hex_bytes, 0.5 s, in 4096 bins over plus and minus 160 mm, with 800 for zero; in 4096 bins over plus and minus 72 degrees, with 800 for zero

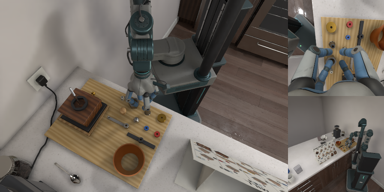R -4 689 371, 0 98 -19, -95 -6 -31, 36, tips 0 -27 157, 27 0 158, 0 27 157, -28 0 158. Base. Camera 1699, 0 87 50, 100 -1 0

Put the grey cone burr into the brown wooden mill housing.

88570C9268546F8800C70800800800800800800800800800800800800800800800
